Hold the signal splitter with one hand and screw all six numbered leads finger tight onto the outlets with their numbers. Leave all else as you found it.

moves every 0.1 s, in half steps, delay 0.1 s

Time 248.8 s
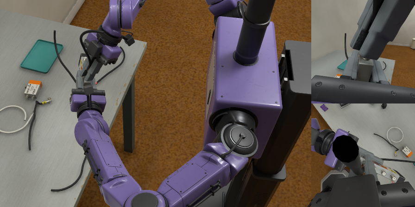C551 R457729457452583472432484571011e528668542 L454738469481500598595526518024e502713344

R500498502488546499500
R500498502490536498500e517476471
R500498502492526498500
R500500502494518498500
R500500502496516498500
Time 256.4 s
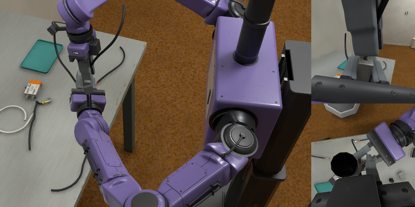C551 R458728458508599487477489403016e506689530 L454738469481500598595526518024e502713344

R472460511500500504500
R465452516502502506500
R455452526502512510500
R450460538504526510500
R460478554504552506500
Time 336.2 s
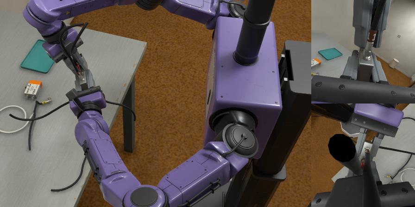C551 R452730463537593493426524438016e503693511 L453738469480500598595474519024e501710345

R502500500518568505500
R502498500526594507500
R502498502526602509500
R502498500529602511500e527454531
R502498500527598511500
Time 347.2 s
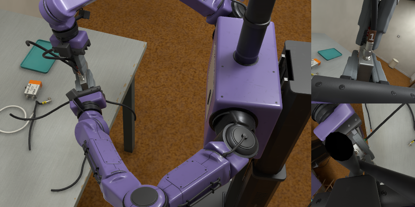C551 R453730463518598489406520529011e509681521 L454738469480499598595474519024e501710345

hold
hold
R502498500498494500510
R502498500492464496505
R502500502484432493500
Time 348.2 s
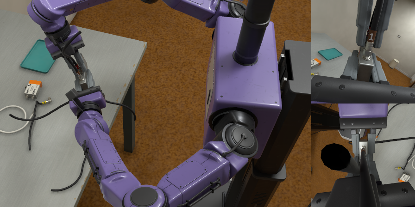C551 R452730464533594490414526457016e504690516 L453738469480500598595474519024e501710345

hold
hold
R502500502500498500500
hold
hold
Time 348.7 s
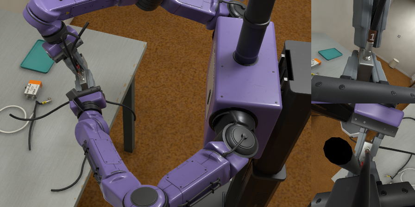C551 R452730464537593493426525437016e502693511 L453738469480500598595474519024e501710345

hold
R502498498504514502484
R502498498508530502500
R502498500510540504500
R502498500512544503500
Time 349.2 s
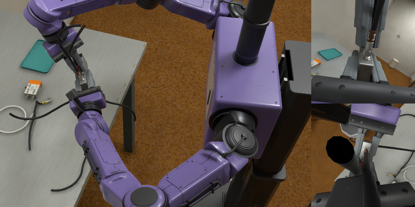C551 R452730463536593492420526446011e503692512 L454738469480499598595474519024e501710345

R502498500512544503500e509486526
R502498500510544504500
R500500500500498500500 L500500500500500500500
hold
hold
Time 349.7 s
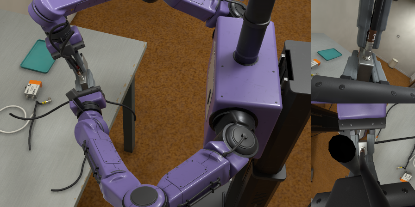C551 R452730464532594490411526464011e504690517 L454738469481499598595474519024e501710345

hold
hold
hold
R504498502502508502500
R504498502504514502500
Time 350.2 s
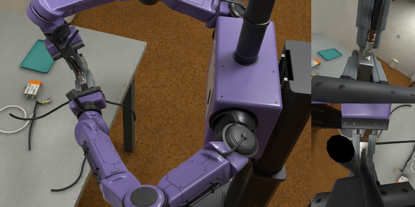C551 R452730463533594490412526460011e503691515 L454738469480499598595474519024e501710345

R502498502504514502500
hold
hold
R502498500500502500500
hold
hold
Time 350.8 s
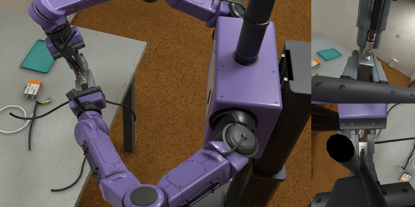C551 R453730464531594489410526466011e504690517 L454738469481499598595474518024e501710345

hold
R502498502500502500510
R502498502500502500505
hold
hold
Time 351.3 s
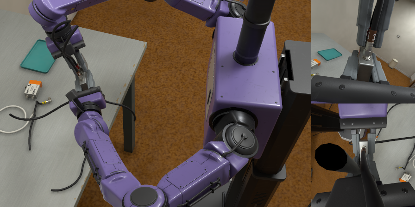C551 R453730464531594489409526467016e504689518 L453738469481499598595474518024e501710345

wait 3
R500498500500500498500
R498496502496500496500
R494492504492502496500
R490484508486504495500
R489476513484504495500
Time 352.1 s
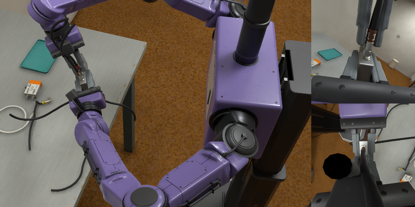C551 R452729464533594487410527467016e504690517 L453738468480499598595474519024e501710345

R483468525
R480464537
R476466555506500502500 L502498500
R477476569512500505500
R491496576516504507500
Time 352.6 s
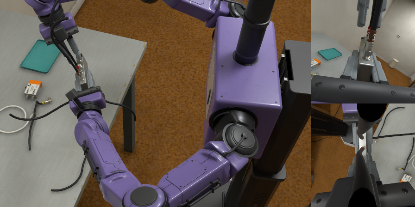C551 R448723470534592480410527467016e503690516 L453738469481499598595474519024e501710345

R507516578514506507500 L500498496
R523534571512510507500 L499498484
R531546561508512508500e525496603 L496498466
R530558537508512508500e520508585 L493498442
R523566513508512506500e513516559 L493498422
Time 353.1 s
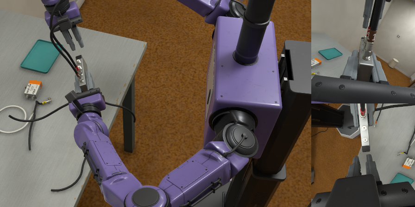C551 R449727486528595488407525474016e507687531 L453738466480499598595474519024e503709343

R516574489508514506500e504518534 L490498410
R509580476508514506500e497522518 L488498406
R507582468506514508500e492524510 L488500406
R507582468506514508500e490524504 L488498406
R507584468506514510500 L488500406
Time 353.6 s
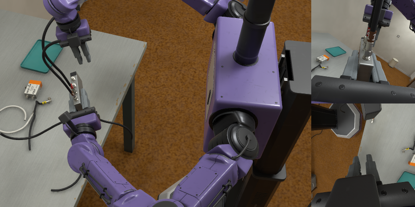C551 R453743485523597491403521485016e508691540 L451738447480499598595474519024e513707335

R506584466506514508500 L488498406498500500500
R504582464506514508500 L490500406
R504580462506514508500 L488498406
R504580462506514510500e483526483 L488500410
R504580460506514510500 L490498420
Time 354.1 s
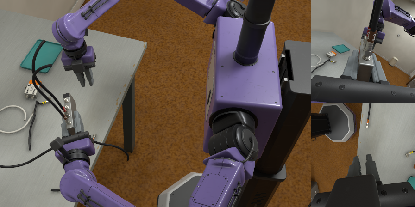C551 R454763476516599494401515498016e504697537 L448738425480500598595474519024e526710327

R504580458504514510500 L493498440500502500500
R502578458504512510500 L496498462
R502578458504514510500 L497500480
R502578460504514510500e484528465
R502580464504514510500e485534467
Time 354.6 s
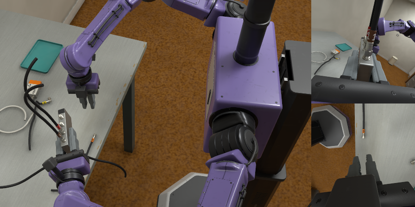C551 R454779468509600497401509507016e501701531 L447738414481500598595474518024e529712325

R503582472504514510500
R501582482504514508500
R500578492504512508500
R498562498502510508500
R500544500
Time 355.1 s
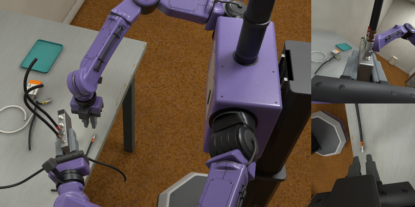C551 R455797462503600500402503518016e499709524 L447738414481500598595474518024e529712325

R500522500500504504500
hold
hold
R502500502
hold
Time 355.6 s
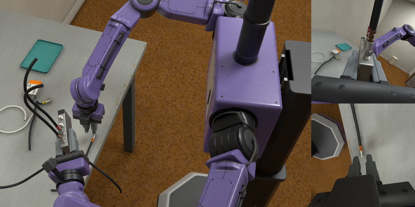C551 R455803462500600501402500521016e498710523 L447738414481500598595474518024e529712325

hold
hold
hold
hold
hold
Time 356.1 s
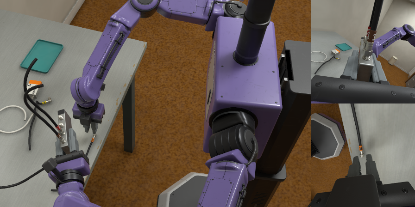C551 R455803462500600501402500521016e498710523 L447738414481500598595474518024e529712325

hold
hold
hold
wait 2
R500502500
R502518498500504500500
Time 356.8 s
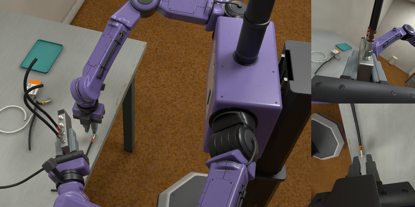C551 R455803462500600501402500521016e498710523 L447738414481500598595474518024e529712325

R504536496498506500500e496528496
R506552496498508500500
R506556496498508500500
R504548498
R504536498
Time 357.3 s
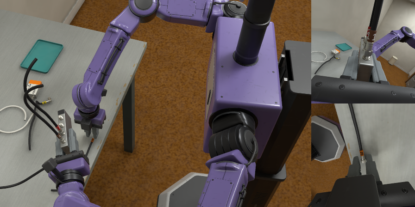C551 R455811461500600500403500525016e497715522 L447738414481500598595474518024e529712325

R500520500
hold
hold
hold
R500500500500500500484
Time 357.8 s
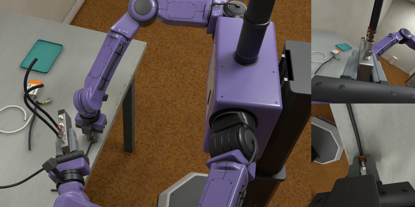C551 R456815461500600500404500526016e497718520 L447738414481500598595474518024e529712325

hold
hold
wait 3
R500496500
R500484502
R498470506
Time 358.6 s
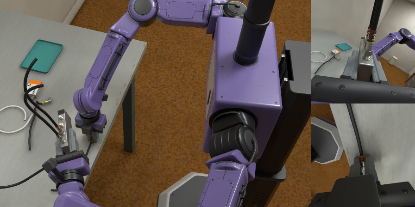C551 R455815461500600500404500526012e497718520 L447738414481500598595474518024e529712325

R493446516
R487424527e508462534
R484406541500504500500
R478398553500510500500
R475396569500524500500 L502498504500500498500
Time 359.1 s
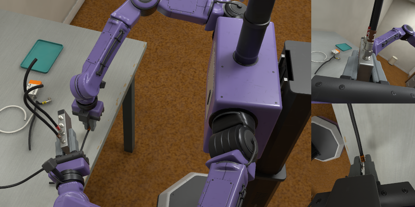C551 R453799467499600500404500529012e499708528 L447738414481500598595474518024e529712325

R474400583500538498500e527446557 L502498510502500494500
R472404597500550498500 L505498528503504484500
R471408605500560498500 L508498548505508470500
R470406601500566500500 L511498572506512454500
R470404589500568500500 L514498585508514444500
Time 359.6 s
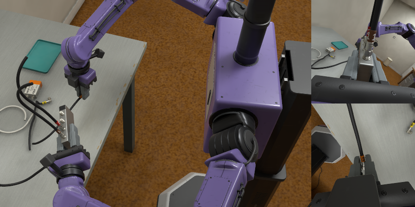C551 R447780485500600500418500557012e505698538 L448738419484500599591462515024e527710326

R473396565500570500500e529450513 L518498593507516438500
R476390543502570498500e524452497 L518498595505516436500
R477384525502572498500 L518498595503518434500
R479384515500572498500 L516498595503518434500
R478386511500570500500 L518500595501516434500
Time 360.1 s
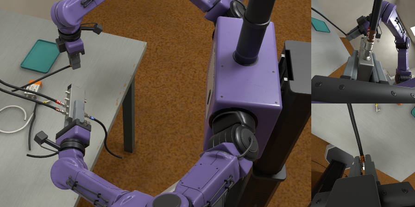C551 R441756497500600500459500591012e511687541 L451738440497501600564423502024e513701336

R480392507498566500500 L518498597499516434500
R485406489494556500500e509472470 L518498597497516434500
R491424468486546501500 L516498595495516434500
R499450438476532501500 L514498583493514442500
R504468414466520502500 L511498570494512452500
